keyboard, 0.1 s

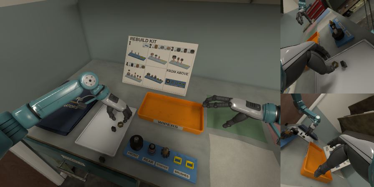R 296 406 336, -49 82 31, -69 -57 44, 96, tips 15 -12 123, 21 106 124, 4 106 125. L -95 488 382, 0 100 0, -99 0 13, 34, tips 15 -22 124, 22 -71 126, 4 -72 125. Base. Head 20 41. Camera 546, 0 66 75, 100 0 0

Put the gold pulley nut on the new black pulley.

L> f2
